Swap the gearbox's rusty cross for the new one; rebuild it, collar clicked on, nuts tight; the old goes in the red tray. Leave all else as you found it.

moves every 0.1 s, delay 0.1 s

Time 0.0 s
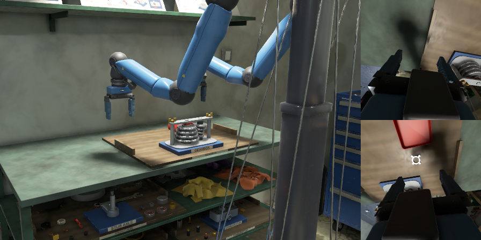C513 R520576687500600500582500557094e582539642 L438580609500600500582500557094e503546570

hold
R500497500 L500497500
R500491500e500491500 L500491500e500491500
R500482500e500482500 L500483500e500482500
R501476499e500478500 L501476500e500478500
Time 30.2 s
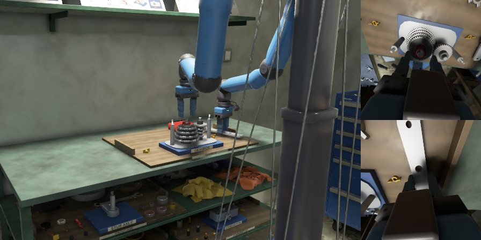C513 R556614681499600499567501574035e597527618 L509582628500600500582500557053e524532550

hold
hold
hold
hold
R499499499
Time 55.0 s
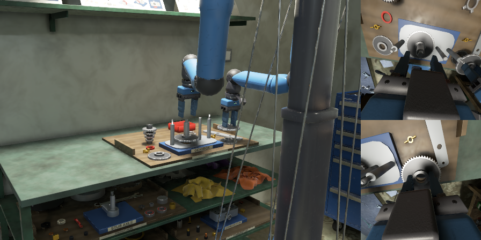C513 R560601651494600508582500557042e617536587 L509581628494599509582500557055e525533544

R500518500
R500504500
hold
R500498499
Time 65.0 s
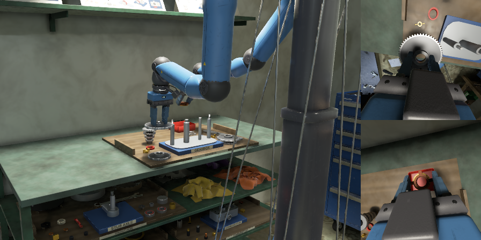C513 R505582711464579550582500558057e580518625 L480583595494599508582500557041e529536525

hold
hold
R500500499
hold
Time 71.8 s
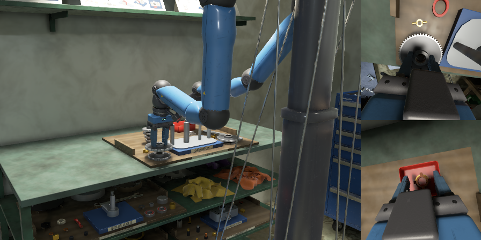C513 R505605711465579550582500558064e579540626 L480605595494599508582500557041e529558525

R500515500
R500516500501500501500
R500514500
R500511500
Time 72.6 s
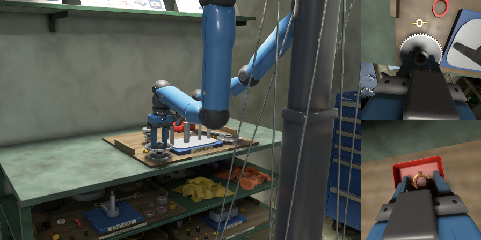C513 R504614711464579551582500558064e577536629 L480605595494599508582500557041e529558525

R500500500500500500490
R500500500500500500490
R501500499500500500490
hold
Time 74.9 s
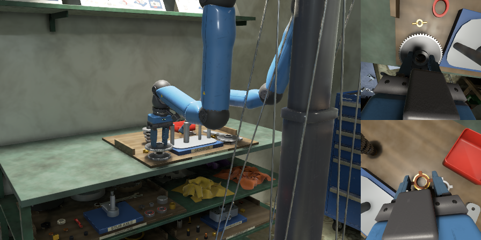C513 R504610673440579513522500598057e596553608 L480605595494599508582500557041e529558525

R500499499500499500500
hold
hold
hold
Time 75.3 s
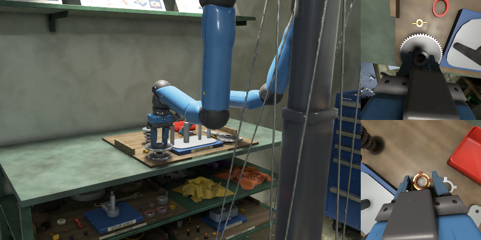C513 R504612671439579511517500599057e596553608 L480605595494599508582500557041e529558525

hold
R501499500
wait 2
R501504499
R501509499500501500500
R500509499
R500506500
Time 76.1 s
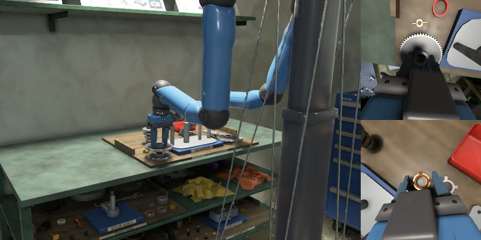C513 R504614670439579511518500598057e596553608 L480605595494599508582500557041e529558525

R500505499
R501505499
R500506497
R500506494
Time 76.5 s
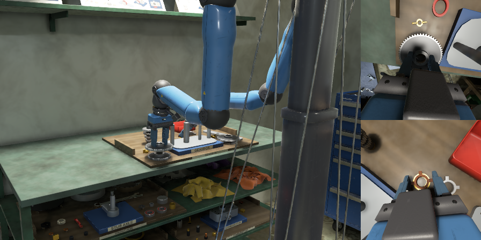C513 R504615671439578511518500598057e595552609 L480605594494599508582500557041e529558525

R500506491
R500506491
R500506491
R501505493
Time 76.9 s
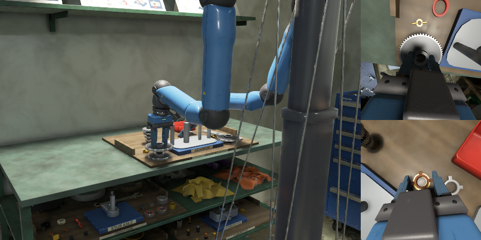C513 R504615668439578512518500598057e596553607 L480605595494599508582500557041e529558525

R501502495
R501498497
R501494499
R501490501
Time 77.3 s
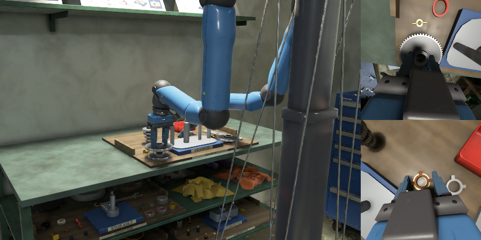C513 R504615667439579511518500598057e596553606 L480605595494599508582500557041e529558525

R501492500
hold
hold
hold
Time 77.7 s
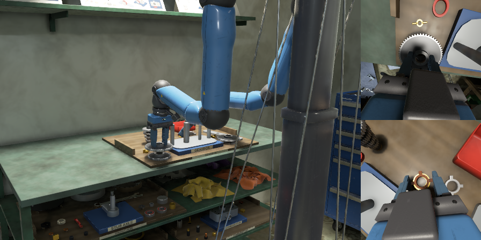C513 R504612667439579511518500598057e597553606 L480605595494599508582500557041e529558525

R504492501500495500500
R509483501500488500500
R517476503500479500500
R524474504500471500500
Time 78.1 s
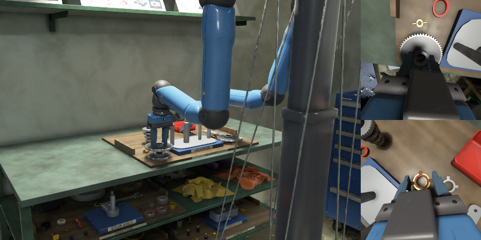C513 R506608667439579503505500600057e597553607 L480605595494599508582500557041e529558525

R527476504499467500500
R529481504499465500500
R530490505500465500500
R529501505500466500500
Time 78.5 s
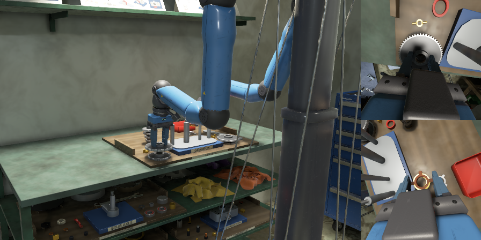C513 R519599669445579473456500590057e596550617 L480605595494599508582500557041e529558525

R526518504500471499500
R521531504500477499500
R512533502500486500500
R506527501501495500500
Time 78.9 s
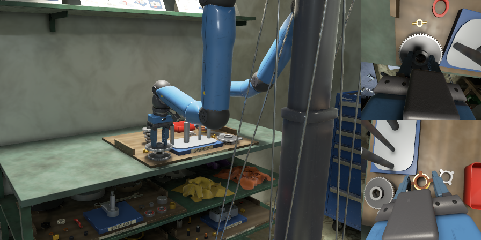C513 R529608671460578452424501565057e591542631 L480605595494599508582500557041e529558525

R503515500
hold
hold
hold
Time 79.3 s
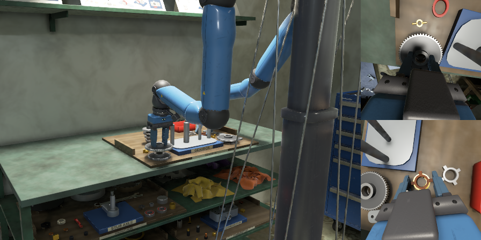C513 R529614671461579452423500564057e590539634 L480605595494599508582500557041e529558525

hold
R499500498500499500500
R498501496
R499501495
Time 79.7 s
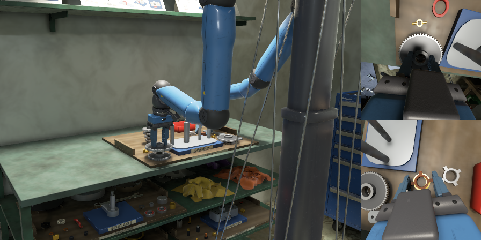C513 R529614671461579452422500563057e590539634 L480605595494599508582500557041e529558525

R499500495
R499499496
R500499497
R500499497
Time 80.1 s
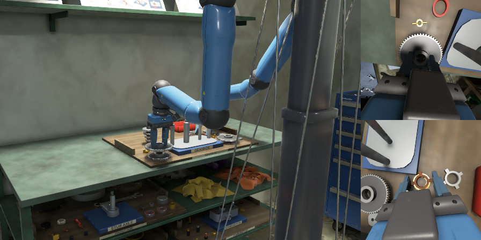C513 R528615669461579452422500563057e590540633 L480605595494599508582500557041e529558525

R500500496
hold
hold
hold
R501497501
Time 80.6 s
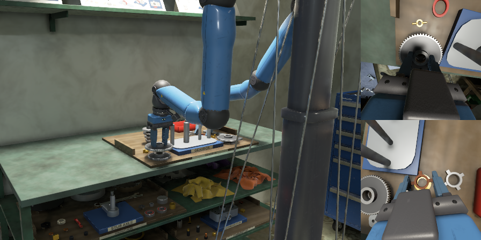C513 R528615668461579452422500563057e590541632 L480605595494599508582500557041e529558525

R501494504500501500500
R496490509500508500500
R490486513500517500500
R485485519500527500500
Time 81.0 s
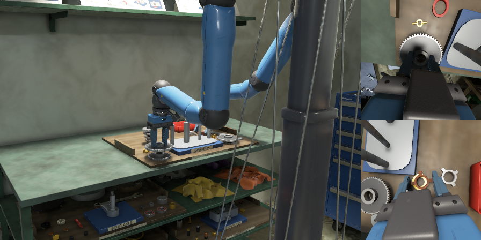C513 R527612671457579456428500570057e591541632 L480605595494599508582500557041e529558525

R482486524500534500500
R481487527500537501500
R481489528500537501500
R482491528500537500500
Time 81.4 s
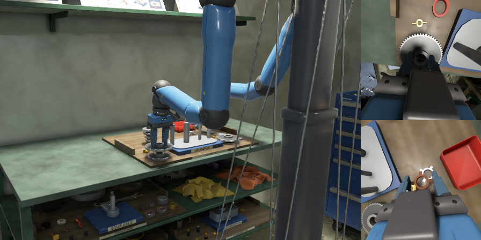C513 R519606682441579483473501596057e594546626 L480605595494599508582500557041e529558525

R483493528501537500500
R484494529501537500500
R485495528501537500500
R486497528501537500500
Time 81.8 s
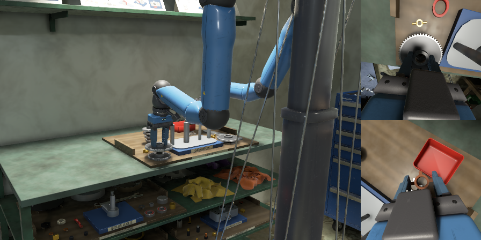C513 R511603695441579517529501596057e593548621 L480605595494599508582500557041e529558525

R486499527501537500500
R487500526501535500500
R489502522500531500500
R494501513500518500500
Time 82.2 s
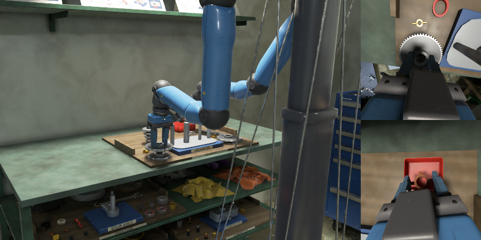C513 R506603706456579543571500571057e585544622 L480605595494599508582500557041e529558525

R499500504501506500500
hold
R501498499
R500499499500499500500
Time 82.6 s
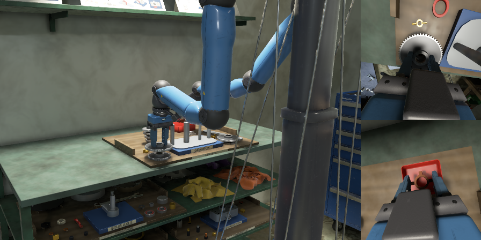C513 R504604709464579550581500558057e581541624 L480605595494599508582500557041e529558525

R500501499500495500500
R500502499501491500500
R500502499501489500500
R501503498501489501500
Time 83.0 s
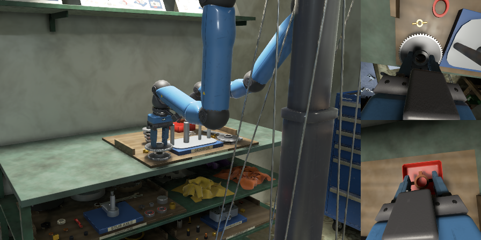C513 R504605709459578547576500566057e581542624 L480605595494599508582500557041e529558525

R501509499500493501500
R501515499
R500516499
R500515499
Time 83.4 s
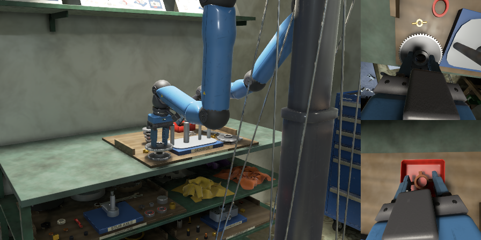C513 R504610709455578543570500572057e582541626 L480605595494599508582500557041e529558525

R500511500
R501507500500500500510
R501503499500500500504
R501500499
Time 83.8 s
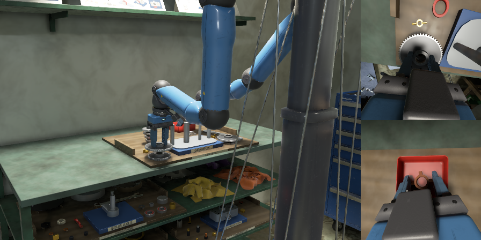C513 R504614709455578544570500572057e580539628 L480605595494599508582500557041e529558525

hold
hold
hold
R500497500
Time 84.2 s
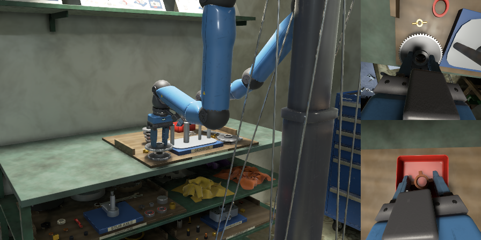C513 R504615708455578544570500572061e580539628 L480605595494599508582500557041e529558525

R500488500
R502479498500501499500
R508476491497508497500
R515477482492516494500
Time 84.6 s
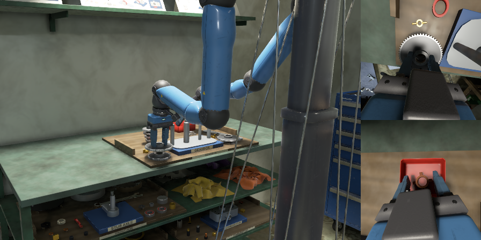C513 R505609708457579544571500570061e582541626 L480605595494599508582500557041e529558525

R523488473487524491500
R528501466484530490496
R530508463482533491500
R530509461480534494500
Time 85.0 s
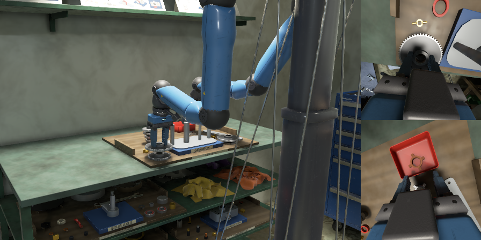C513 R514605697480590540590501543061e583545619 L480605595494599508582500557041e529558525

R529510459479534496500
R527511460479533498500
R523509464481529501500
R518507470484524502500
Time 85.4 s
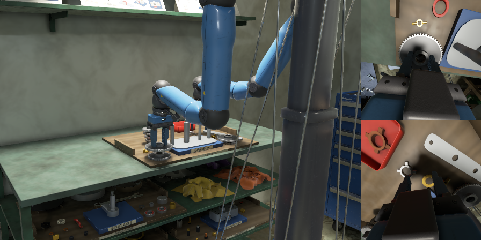C513 R527609678501599512599501488057e584546617 L480605595494599508582500557041e529558525

R510504482490514501500
hold
R501501499
hold
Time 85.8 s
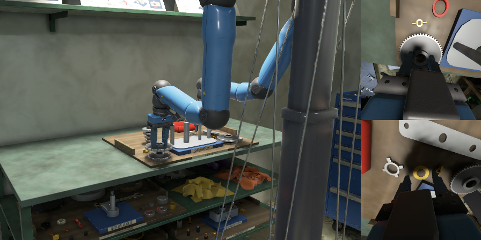C513 R531611672500600500596500471057e588548616 L480605595494599508582500557041e529558525

hold
hold
R500509499500500501500
R500518499
R501517499
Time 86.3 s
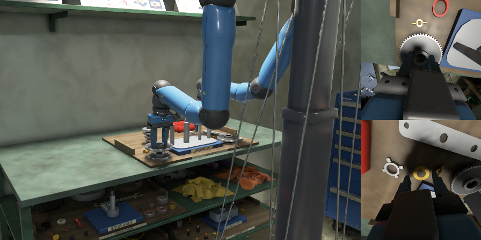C513 R531613672500600500596500471057e588548616 L480605595494599508582500557041e529558525

R500511499
R500506499
hold
R501501500501500500460
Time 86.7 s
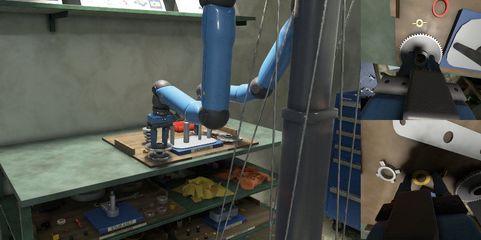C513 R531618671500600500596500471057e587547616 L480605595494599508582500557041e529558525

R501501500500500500460
R501501500500500501460
hold
R501502499500501500460
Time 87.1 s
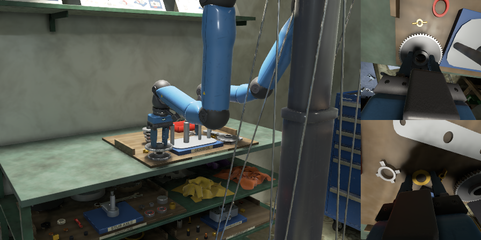C513 R531618671500600500596500471044e587548616 L480605595494599508582500557041e529558525

R501501499500500499490
R501500500500500500490
R501498501500500500490
R501493501
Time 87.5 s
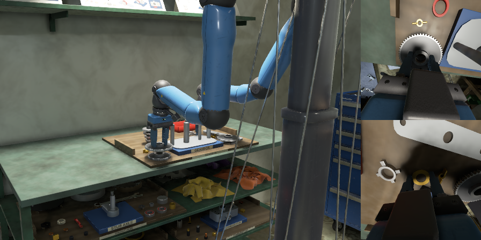C513 R531618671499600500596501470043e587548616 L480605595494599508582500557041e529558525

R501487502500500500500
R501486502
R501487501
R501491500
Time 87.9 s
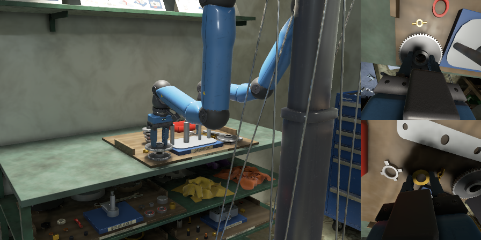C513 R531614672500600500596501470043e588548616 L480605595494599508582500557041e529558525

hold
R500499500
hold
hold
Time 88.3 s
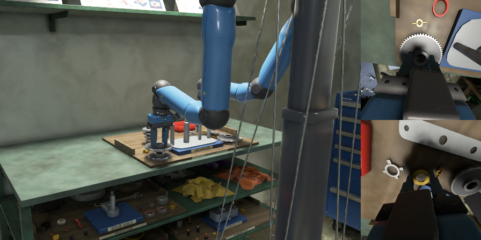C513 R531612673500600500596500470043e588548616 L480605595494599508582500557041e529558525

R501497500 L501495499
R501491500e500492500 L501489499e500492500
R501483499e500483500 L500482500e500483500
R500477499e500479500 L500476500e500479501
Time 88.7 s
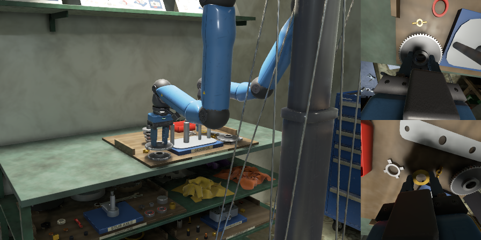C513 R531610673500600500596500470043e588547616 L480603594494599508582500557041e529557525

R500474499e500480500 L501472499e499480501
R501477500e500480500 L501475500e500480500
R501480500e500480500 L500478500e500480500
R500480500e500480500 L500478500e500480500
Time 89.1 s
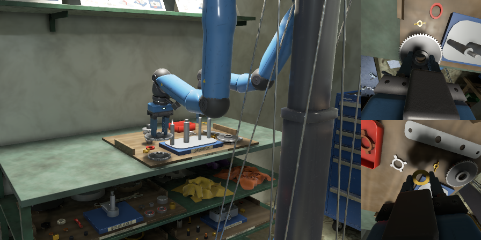C513 R531599673500600500596500470043e588537616 L480593595494599508582500557041e529547525

R500481500e500480500 L501479500e500480500
R501487499e500480500 L501484500e501480499
R501494499
hold
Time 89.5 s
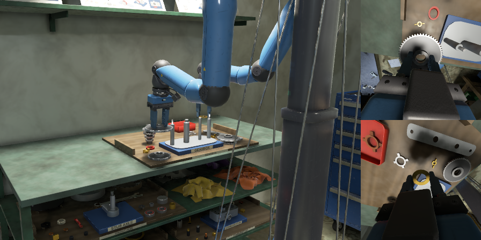C513 R531592673500600500596500470043e588528616 L480585595494599508582500557041e529538525

hold
hold
hold
R497496492500497500500
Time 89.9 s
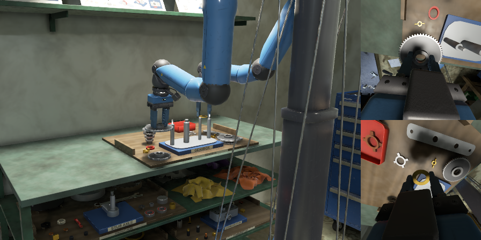C513 R531591673500600500596500470043e588528616 L480585595494599508582500557041e529538525

R492491483500493500500
R487487473500489500500
R483485465500485500500
R482486461500484500500
